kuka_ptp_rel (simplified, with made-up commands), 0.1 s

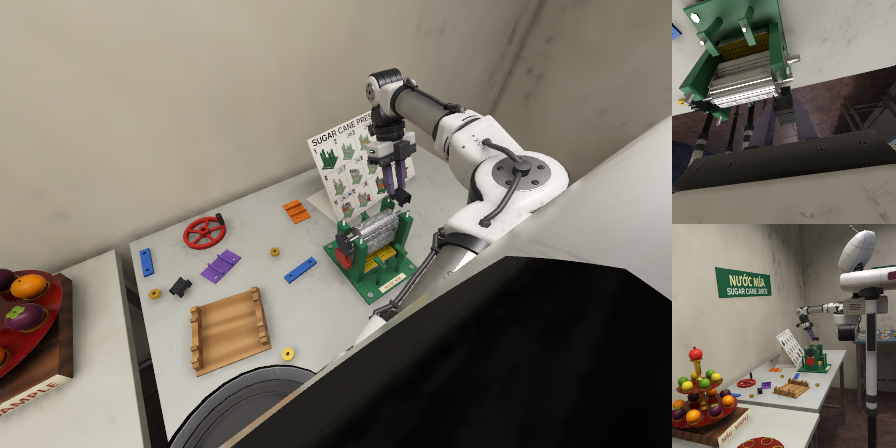R joints 85 107 -98 75 103 -110 -12, 560 -449 242, -39 0 -92, 0 -100 0, 26. Torso joints 676. Base. Head -34 49. Camera 235 -44 665, 55 -37 -75, -56 -83 0

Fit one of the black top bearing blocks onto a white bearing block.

PTP_REL {A1 0.37, A2 -0.42, A3 0.04, A4 0.46, A5 -0.32, A6 0.76, A7 0.21}
GRIP(0.4)
